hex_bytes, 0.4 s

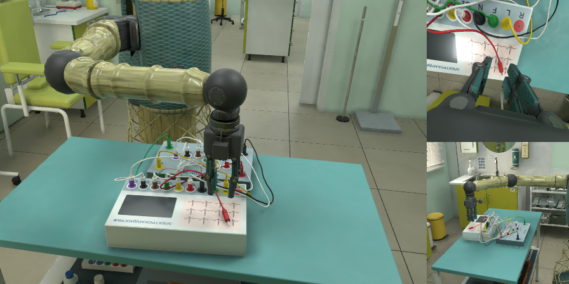R 30 501 714, 0 100 0, 98 0 -21, 34. Camera 664, 1 48 88, 100 -2 0

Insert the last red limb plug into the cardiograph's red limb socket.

83F7FB864800805374B19
